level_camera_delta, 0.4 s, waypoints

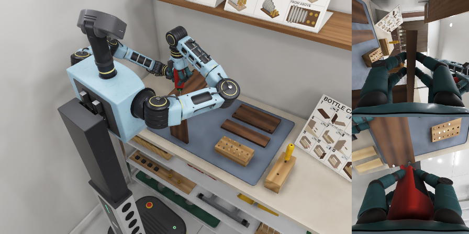R -50 851 1087, -2 100 0, 63 1 -78, 16, tips 19 -16 128, 19 16 129, -19 18 130, -19 -18 129. L -7 991 1279, 81 -7 -58, -11 -99 -4, 9, tips 19 13 130, 19 -12 130, -19 -12 130, -19 12 130. Base. Camera 1291, -6 71 71, 100 8 0

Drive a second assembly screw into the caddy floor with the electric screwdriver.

R500503500499502500485t499528485i501457464m501455467r501545464 L500507501496499503491t499470481i499543463m499544460r499457464 B500500500
